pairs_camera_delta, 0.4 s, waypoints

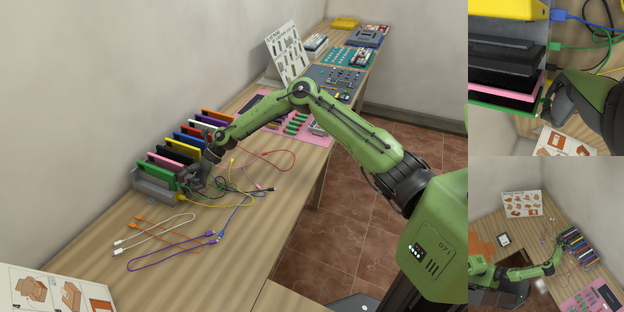R -187 98 997, -84 42 -33, 13 76 64, 1, tips 16 36 106, 18 59 108, 7 45 63, -10 43 55. Base. Camera 789, -2 -78 -63

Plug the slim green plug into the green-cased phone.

position x=+6 y=+5 z=-5 rotation rx=-0.2 ry=-2.5 rz=-0.6 grip=-1 thumb thumb_x=+3 thumb_y=+5 thumb_z=-3 index index_x=+1 index_y=-6 index_z=-4 middle middle_x=+0 middle_y=+0 middle_z=+0 ring ring_x=+0 ring_y=+1 ring_z=-1 | base forward=+0 left=+0 turn_left=+0.0
